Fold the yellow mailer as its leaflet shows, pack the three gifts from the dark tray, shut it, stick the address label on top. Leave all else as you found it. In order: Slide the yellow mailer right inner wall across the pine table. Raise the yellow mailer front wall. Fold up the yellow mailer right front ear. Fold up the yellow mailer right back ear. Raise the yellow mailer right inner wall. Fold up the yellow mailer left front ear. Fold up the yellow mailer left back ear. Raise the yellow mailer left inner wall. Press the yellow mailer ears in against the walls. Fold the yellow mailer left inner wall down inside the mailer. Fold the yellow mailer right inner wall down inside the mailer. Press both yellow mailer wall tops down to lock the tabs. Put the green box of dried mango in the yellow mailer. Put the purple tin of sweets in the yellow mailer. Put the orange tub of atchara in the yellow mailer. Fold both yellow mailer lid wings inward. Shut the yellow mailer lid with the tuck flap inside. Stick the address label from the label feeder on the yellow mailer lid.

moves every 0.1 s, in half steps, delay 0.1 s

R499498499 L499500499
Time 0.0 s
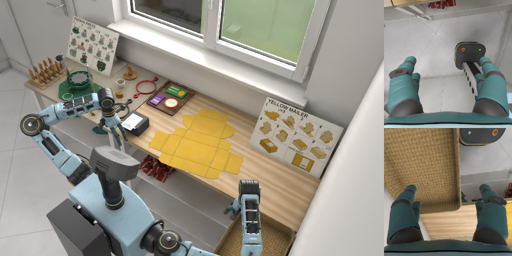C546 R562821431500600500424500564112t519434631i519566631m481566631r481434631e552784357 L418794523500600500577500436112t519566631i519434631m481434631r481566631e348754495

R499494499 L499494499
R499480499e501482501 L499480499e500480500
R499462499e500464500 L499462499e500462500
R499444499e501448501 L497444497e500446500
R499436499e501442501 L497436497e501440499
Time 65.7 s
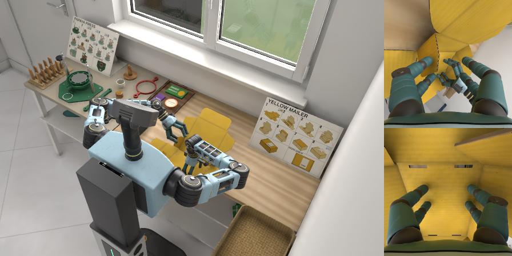C546 R513866526500600500443500418070t519457631i519543631m481543631r481457631e557795466 L498845565565562456569428501053t518533631i519464631m481469631r481533631e396788559

Rm500501501 L540506474i500508500m500497500
L538512479m500498500
L537516483m500499500
L537520489
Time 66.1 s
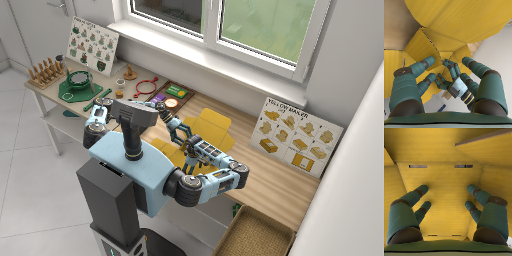C546 R513866526500600500443500418070t519457631i519543631m481543631r481457631e557795466 L504846562565562456569428501047t518533631i519469631m481467631r481533631e401790559

L531518491
L520512494i500500499
L487500510i500499500
L446484534i500498500
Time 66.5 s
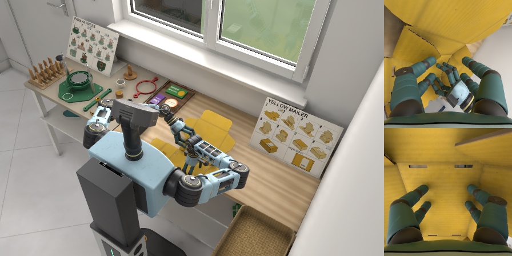C546 R513866526500600500443500418070t519457631i519543631m481543631r481457631e557795466 L509849561565562455569428501046t518533631i519471631m481467631r481533631e405791559

Rr500500501 L405476550503502500500
L381478548510506501500i500497500
Ri500498500 L369486530516512504500i500497500
L364498506523518506500e400464482
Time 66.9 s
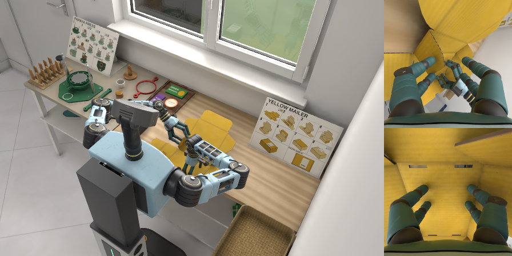C546 R513866526500600500443500418069t519457631i519543631m481543631r481457631e557795466 L494846568564563457569428498048t518533631i519469631m481467631r481533631e391788558

L361508486527522507500e397460473
L361516475530524507500
L361518469531526508500
L361520469533526507500
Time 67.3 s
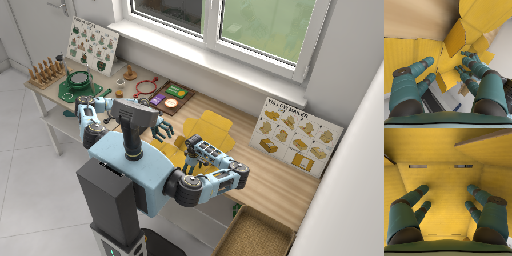C546 R513866526500600500443500418069t519457631i519543631m481543631r481457631e557795466 L471847566557572461571432479049t518533631i519467631m481467631r481533631e374781553

L367532466531524508500
Rm500501500 L378552464527522507500
L402578462520516506500
Rm500502500 L432606463
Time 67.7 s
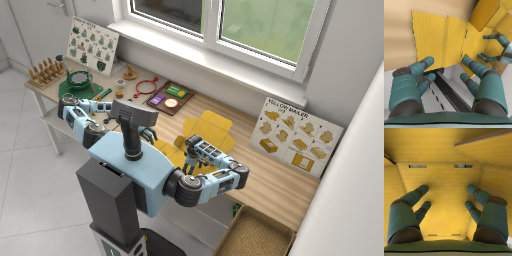C546 R513866526500600500443500418069t519457631i519543631m481543631r481457631e557795466 L452852562551579467569439461049t518533631i519467631m481467631r481533631e363777546

Ri500499500 L460600469506504503500
Rr500501500 L480568480
Rm500502500 Li500494502
Li500498501
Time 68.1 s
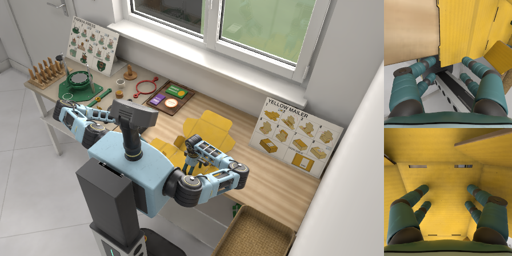C546 R513866526500600500443500418069t519458631i519543631m481543631r481457631e557795466 L442868557548582469568443455048t518533631i519468630m481467631r481533631e361780544

Rt500499500 L501500499
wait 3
L501498499
L503498500
hold
Rt500498500
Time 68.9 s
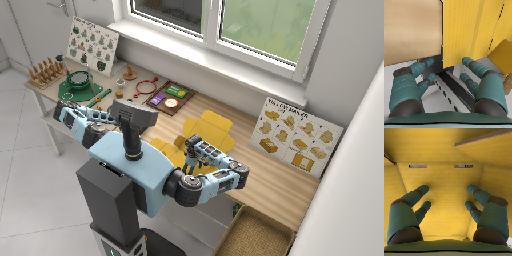C546 R513866526500600500443500418069t519458631i519543631m481543631r481457631e557795466 L442869557548582469569443455050t518533631i519467631m481467631r481533631e361780544

hold
hold
L513498490
L524498482
L534498477
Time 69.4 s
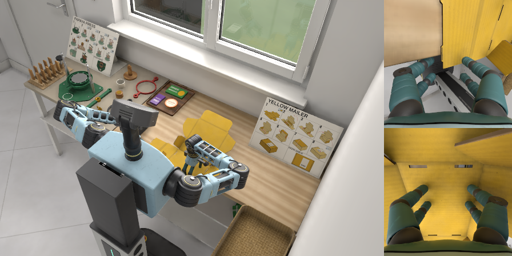C546 R513866526500600500443500418070t519456631i519543631m481543631r481457631e557795466 L443869556548582469569443455050t518533631i519467631m481467631r481533631e362780544

Ri500499501m500501501 L534498477
L525490483
Rt500500501 L514480489
L507472493
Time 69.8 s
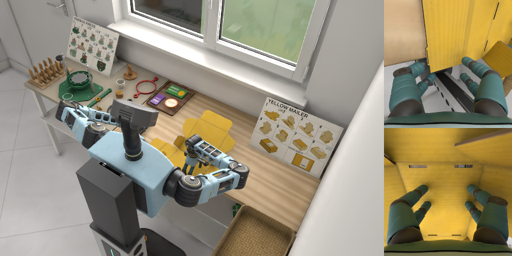C546 R513866526500600500443500418071t519456631i519543631m481543631r481457631e557795466 L448868553548582469569443455050t518533631i519467631m481467631r481533631e363781545

Rt500501500 L503468497497502497500
L504468504490502487500
Rt500502500i500496500m500496500r500505500 L503468514483504477500
Rt500506500i500490500m500490500r500510500 L503468520479504468500
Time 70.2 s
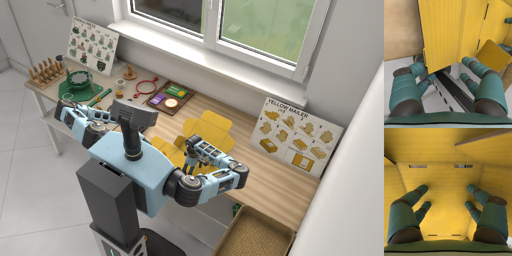C546 R513866526500600500443500418070t519456631i519543631m481543631r481457631e557795466 L449863553551580467566439456050t518533631i519467631m481467631r481533631e361779544

Rt500508500i500487499m500486499r500513499 L504466524476504465500
Rt500507500i500489500m500489500r500511500 L510460524477502466500
Rt500504500i500494500m500494500r500505500 L518454524483500472500
Rt500501500i500499500m500499500r500499500 L528448523487500479500
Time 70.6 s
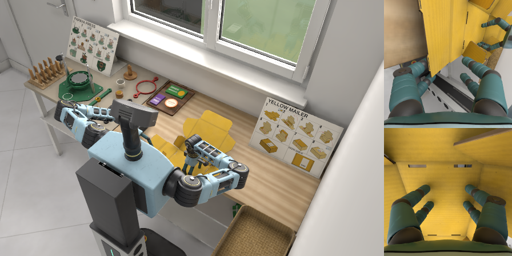C546 R512866526500600500443500418060t519461631i519537631m481538631r481465631e557795466 L450856557563564456552423464050t518533631i519467631m481467631r481533631e362781545

Rt500499500i500501500m500501500r500497500 L534446520489500483500
Rt500498500i500502500r500495500 L541446513490500484500
Ri500503500m500502500 L544448504490500484500i500501499m500501500e517500514
Rt500497500r500494500 L548452491490500484500
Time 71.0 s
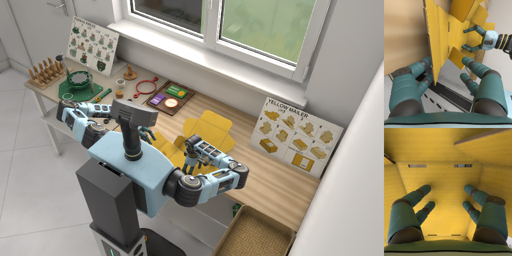C546 R513866526500600500443500418060t519461631i519537631m481538631r481464631e557795466 L455848560569554452544416469050t518533631i519466631m481466631r481533631e364781546

Ri500504500m500503500 L548456480489500483500
Rm500503501 L551462469487500482500i500502500
Rr500497501 L551466463487500482500m500502500
L554474460487500482500
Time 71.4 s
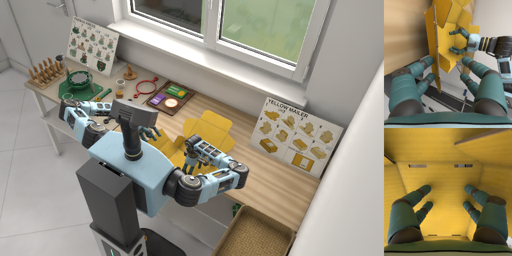C546 R513866526500600500443500418060t519462631i519538630m481539630r481460631e557794466 L463840557574544449536410475050t518533631i519467631m481466631r481533631e366782547

L556482460489500483500
Rt500497500 L558488459489500483500
L558492459487500482500
L559498457487500482500
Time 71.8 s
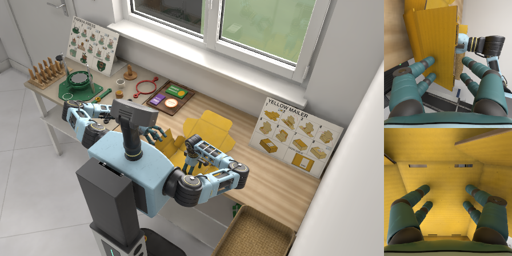C546 R513866526500600500443500418065t519459631i519540631m481539631r481460631e557794466 L473837550577533446527406481049t518533631i519468631m481468631r481533631e370785549

Rm500503500 L559504457487498482500i500499501
Rt500499500i500504500m500504500r500496500 L559510457m500499500
Rm500505500 L555514462494498492500e535528510
Ri500505501m500506501r500495500 L540510472i500498500
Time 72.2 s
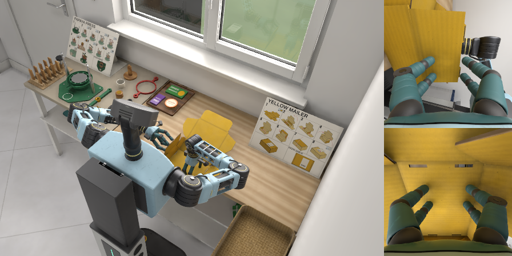C546 R513866526500600500443500418066t519457631i519540630m481539630r481461631e557794466 L482837544580522445518402487048t518533631i519468631m481468631r481533631e375791550

Ri500505501m500507501r500494500 L517504486500500500500
Ri500506501r500493500 L477494514503500503500m500499500
Rm500508501 L441486540504500507500
Rr500494500 L414486558504500507500
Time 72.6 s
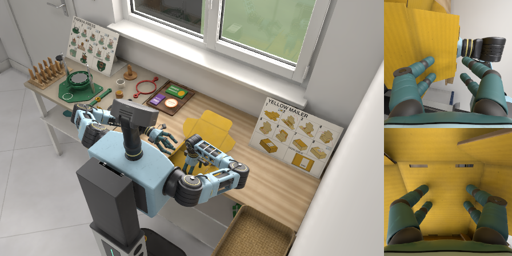C546 R513866527500600500443500418067t519457631i519541631m481540631r481457631e557794466 L484838543580522445518402487049t518533631i519468631m481468631r481533631e374790550

Ri500506500m500508500 L403490567
Ri500506500m500509500 L398496568
Rm500510500r500499500 L398498568501502501500
Rr500503500 L398498568
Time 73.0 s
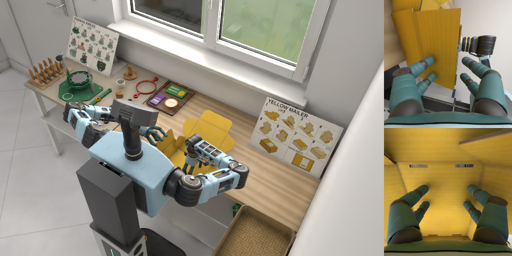C546 R513866526500600500443500418072t519457631i519545631m481540631r481453631e557794466 L468836554580525445521403486050t518533631i519467631m481467631r481533631e367785547

Rt500499501i500501500m500511500 L404498565
Ri500497500 L431500547
Ri500496500m500512500r500502500 L462500524
Rm500511500
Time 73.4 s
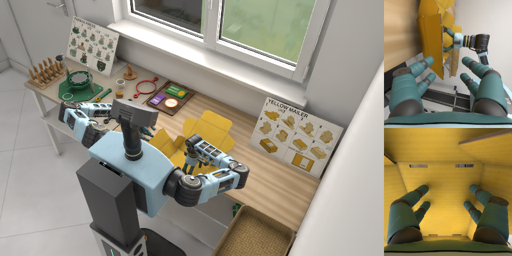C546 R513866526500600500443500418073t519457631i519546631m481542631r481456631e557794466 L453836564580525445521403485050t518533631i519467631m481467631r481533631e364783546

Ri500497500
Ri500497500m500510500
Ri500497500
Ri500497500 L508492503503502508500t500495500i500510500m500510500r500495500
L523482508509508520500
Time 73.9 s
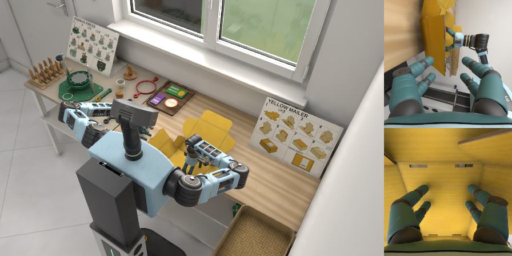C546 R513866526500600500443500418070t518457631i519543631m481545631r481456631e557794466 L452836564579526445521403485050t518533631i519467631m481467631r481533631e364783546

L535472515514514534500t500495500i500505500m500505500r500495500
Rm500506499 L544466518516518541500t500495500i500505500m500504500r500495500e537482531
L547466521519518544500t500495500r500494500
L550468521519518544500t500499500i500502500r500498500
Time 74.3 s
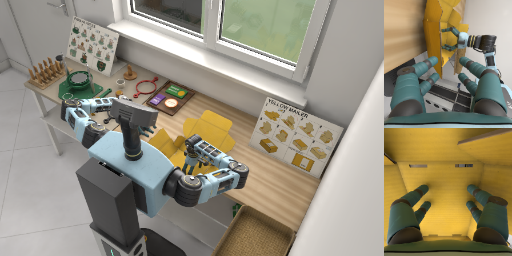C546 R513866526500600500443500418070t519457631i519543631m481547631r481456631e557794466 L458833567569543441536410477035t518526631i519475631m481475631r481528631e370781550

Rt500500499m500499500 L554476517520518545500t500493498i500510497m500511497r500490497
Rm500494500 L561488513519518544500t500499500i500501500m500501500r500499500
Rt500501500m500493501 L568502508519516544500t500499500r500499500
Ri500500501m500493501 L574516505519516544500
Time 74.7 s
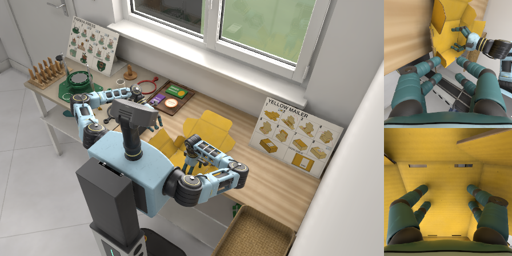C546 R513867526501600500443500418069t519456631i519542630m481548631r481456631e557794466 L466830570549564441554424463026t518522631i519480630m481480630r481522630e382779557

Rm500494501r500501501 L578522504520518545500
Rm500493500 L581528501520518545500
Ri500501501m500492500 L582530500520518545500i500499500
Rt500501500 L582532500519518544500
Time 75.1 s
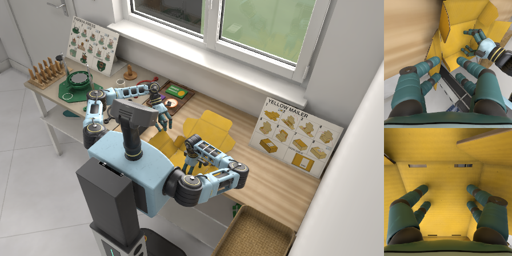C546 R513866526500600500443500418069t519456631i519542631m481546631r481456631e557794466 L478834571524579444567444450029t518523631i519478631m481477631r481523631e404778562

Rm500494501r500502501 L582540500520518542500
Rt500501500i500501501 L582552500520518542500
L568576497517516537500
L548604497513510524500
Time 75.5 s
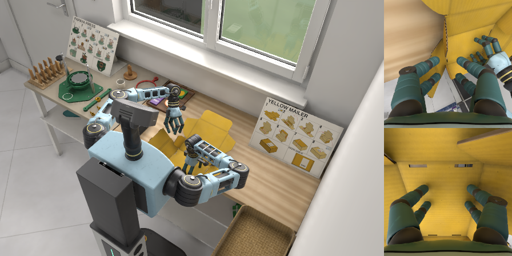C546 R513866526500600500443500418069t519457631i519542631m481542631r481457631e557794466 L491841571498587451572467439030t518523631i519477631m481477631r481523631e432779557

Ri500502501r500502500 L525602497
L510572499
L503534497503502500500
Rm500497500
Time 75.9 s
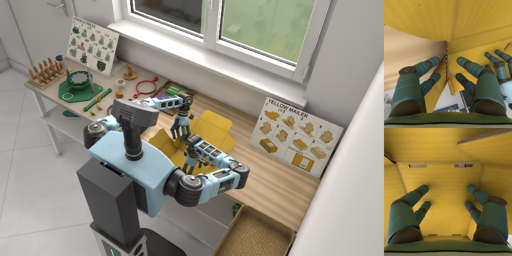C546 R513866526500600500443500418068t519457631i519542631m481542631r481457631e557794466 L495855571490588454572475435030t518523631i519477631m481477631r481523631e445786549

Rt500499500i500502500
hold
Ri500503500
hold
L497500497
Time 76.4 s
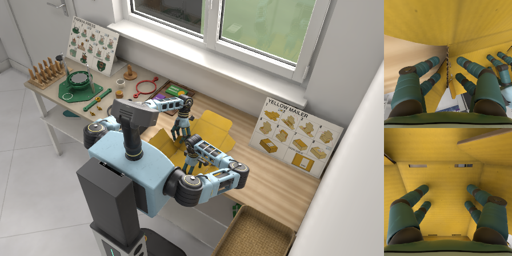C546 R513866526500600500443500418069t519457631i519542631m481542631r481457631e557794466 L495856571489589455572476435030t518523631i519477631m481477631r481523631e445786548

Rm500498500 L496500496
hold
Ri500504500
hold
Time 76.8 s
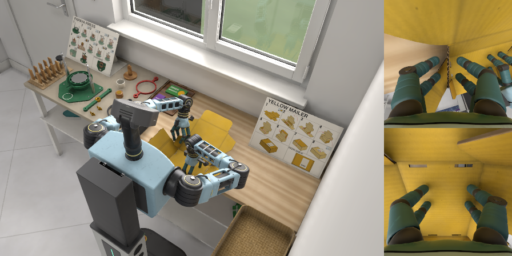C546 R513866526500600500443500418069t519457631i519542631m481542631r481457631e557794466 L495856571489589455572476435030t518523631i519477631m481477631r481523631e444786549

hold
Rm500498500r500502500 Lt500495500i500505500m500505500r500495500
hold
Lt500495500i500505500m500505500r500495500
Ri500504500 Lt500495500i500505500m500505500r500495500
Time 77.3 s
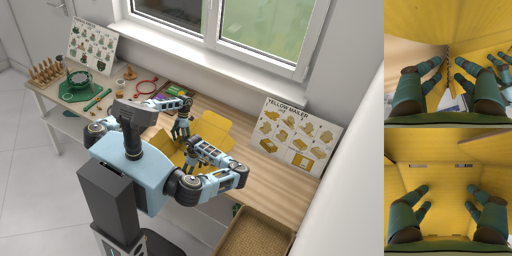C546 R513866526500600500443500418069t519457631i519542631m481543631r481457631e557794466 L495856571489589455572476435021t518519631i519481631m481481631r481519631e444786549

Lt500495500i500505500m500505500r500495500
Rm500499500 Lt500495500i500505500m500505500r500495500
Rt500498500 Lt500495500i500505500m500505500r500495500
Ri500505500m500499501 Lt500495500i500505500m500505500r500495500
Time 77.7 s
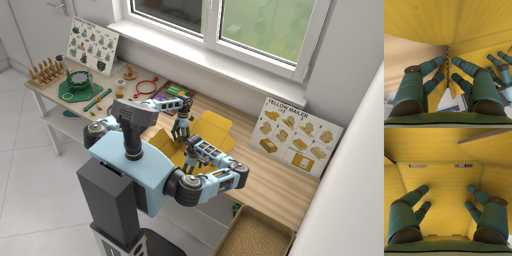C546 R513866526500600500443500418069t519457631i519543631m481543631r481457631e557794466 L495856571489589455572476435010t518513631i519486631m481487631r481514631e444786549

Rr500502500 Lt500495500i500505500m500505500r500495500
Lt500495500i500505500m500505500r500495500
Lt500495500i500505500m500505500r500495500
Ri500502501 Lt500499500i500505500m500505500r500495500
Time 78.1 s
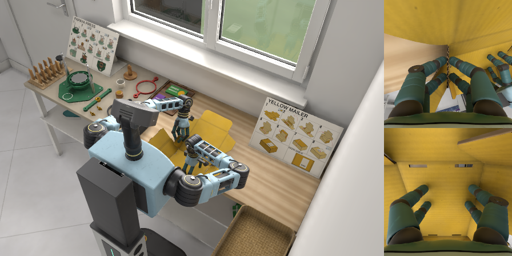C546 R513866526500600500443500418074t519456631i519546631m481542631r481457631e557794466 L495856571489589455572476435000t518508632i519491632m481491632r481508631e444786549

Rr500502501 Lt500496498i500506497m500506497r500494497
Ri500499501 Lt500487493i500520489m500520489r500481490
Ri500498500m500500501 Lt500478487i500531479m500531479r500470479
Ri500497500 Lt500476485i500533475m500534475r500467475
Rt500501500 Li500533476m500533476r500467476
Ri500496500 Lr500468477
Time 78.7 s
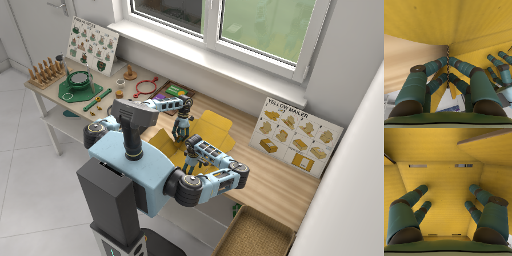C546 R513866526500600500443500418073t519456631i519545631m481542631r481457631e557794466 L495857571489589455572476435000t518506630i519494630m481494631r481506630e444786549

Ri500496500 Lt500478486
Rt500501500i500495500
Rt500501500m500501500
Ri500496500
Rt500501500i500496500r500501500
hold
Rt500501500 L497496497507498499500
Ri500495500 L496494490521496496500
L490490482533492493500e398458560
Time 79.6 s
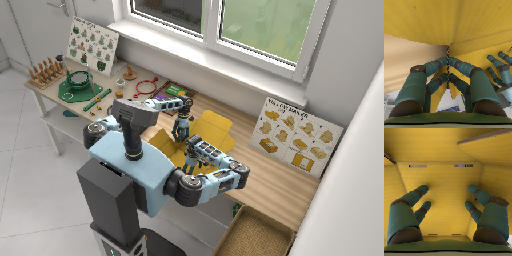C546 R513866526500600500443500418071t519457631i519544631m481542631r481457631e557794466 L495856571490590458572478434000t518506630i519494630m481494630r481506630e440785552

Rm500502501 L489490475540490489500
L487490470542488486500
Rt500502501i500496501 L487492470544488484500
L489494469544486484500
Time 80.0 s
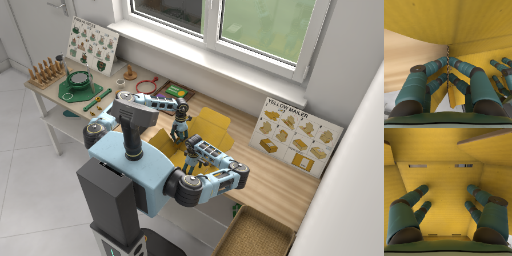C546 R513866526500600500443500418069t519457631i519542631m481543631r481458631e557795466 L494855567498598481575489434000t518506630i519494630m481494630r481506630e424777560

L489496469541486484500
Rr500499500 L490498470541484484500
Ri500498500r500499500 L490502470540484483500
L490504470541486481500
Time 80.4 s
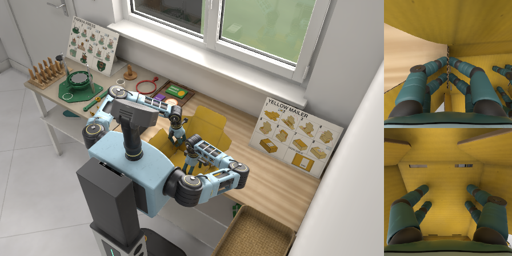C546 R513866526500600500443500418068t518457631i519542631m481543631r481458631e557794466 L492855563508600506580498439000t518506630i519494630m481494630r481506630e417772562

L487506470540490477500
Rt501501500m500502500 L486508472538494476500
Ri500499500 L484510473537498474500e484500501
R500498494 L486512475538500473500
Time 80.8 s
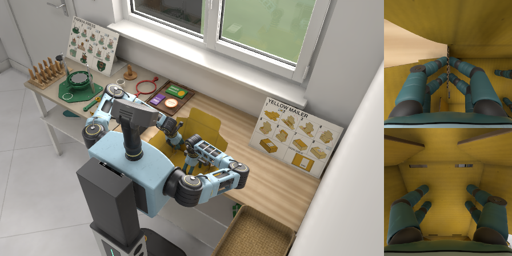C546 R513866526500600500444500417068t519457631i519542631m481543631r481457631e557795466 L490856560520593529582500443000t518506630i519494630m481494630r481506630e413771562

R501462493 L486514475538500473500
R499422493i500500501 L489514477535500476500
R494388492t500499500i500501500m500501500 L491510483
R480388480t499499500i500502500m500499500 L494506492511500491500
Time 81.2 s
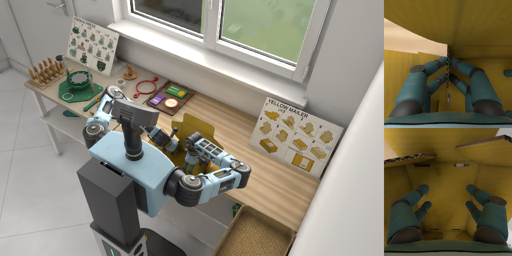C546 R513857525500600500443500418067t519458631i519542632m481544631r481457631e559791466 L489858557532582547582500443000t518506630i519494630m481494630r481506630e413774562

R456414459
R436452439
R426492430
R435528438e490518504 Lt500479488m500533476
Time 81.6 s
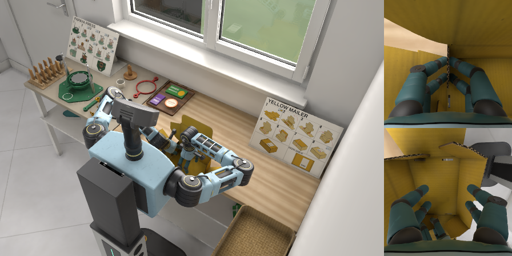C546 R504846518501600501443501418069t518457631i519543631m481544631r481457631e560788466 L488858556533581548582500443000t518506630i519494630m481494630r481506630e412775562

R463566466
R492578497
R513556518
R518522524
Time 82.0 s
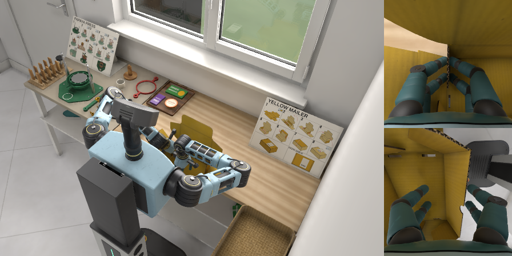C546 R500857515501600500443500418069t518457631i519543631m481544631r481457631e558792466 L488858556533581548582500443000t518506630i519494630m481494630r481506630e412775562

R516496521
R513488518
R511486517
R510476513500498500500
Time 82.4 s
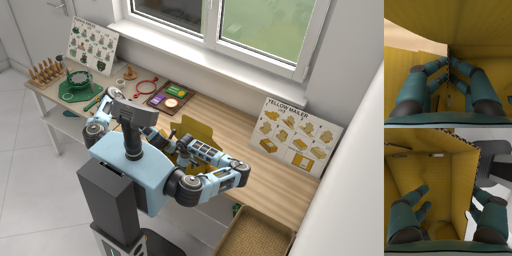C546 R503856518500600500443500418070t518457631i519543631m481544631r481457631e558792467 L488858556533581548582500443000t518506630i519494630m481494630r481506630e412775562

R511452506501490499500
R514436500500478497500
R518444496501466496500
R523464494500460494500
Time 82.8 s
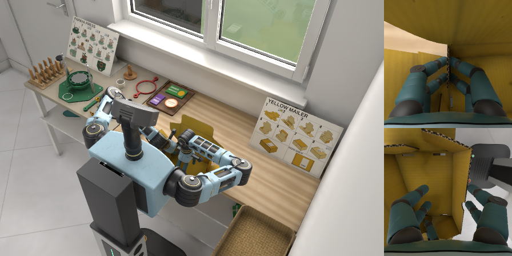C546 R505848519501600500452501412070t518457631i519543631m481544631r481457631e560787467 L488858556533581548582500443000t518506630i519494630m481494630r481506630e412775562

R524480493501456493500
R525486494501454493500
R525488494501452493500
R524488493500452494500
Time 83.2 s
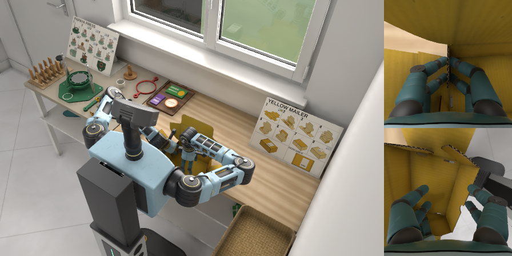C546 R509845519505600502476503403070t518457631i519543631m481544631r481457631e562784465 L488858556533581548582500443000t518506630i519494630m481494630r481506630e412775562

R524490493500454494500
R524488493500454494500
R524488493501454493500
R524488493501454493500
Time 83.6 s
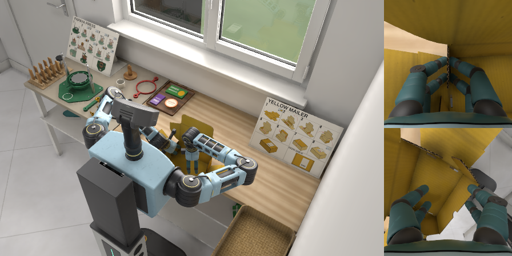C546 R513843518507600504500504400070t518457631i519543631m481544631r481457631e564782463 L488858556533581548582500443000t518506630i519494630m481494630r481506630e412775562

R524490493501454493500
R524490493501454493500
R524492493501454493500
R523494491501454493500
